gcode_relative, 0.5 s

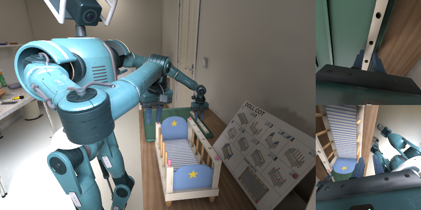R 338 -76 1069, -14 15 -98, -74 -67 0, 26. L 498 518 820, 0 0 -100, 93 36 0, 26. Base. Camera 504 -654 1352, -23 91 -35, 97 25 0

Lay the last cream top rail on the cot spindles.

T2 G91 G1 X-0.3 Y0.0 Z-7.9 A-0.1 B0.4 C0.0 S29.1
